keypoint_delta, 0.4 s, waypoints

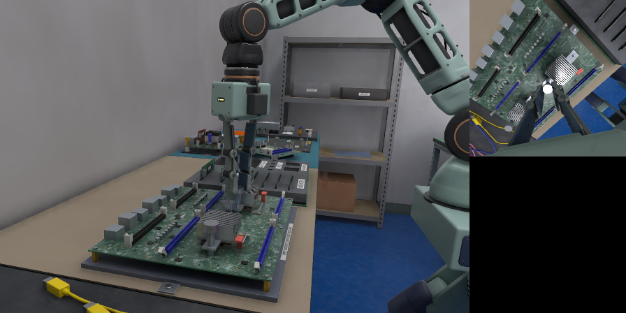R 13 181 635, 0 100 0, 73 0 68, 21. Base. Camera 252, 1 21 98, 100 -3 0

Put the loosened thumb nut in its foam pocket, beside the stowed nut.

R500499500534499492466500504
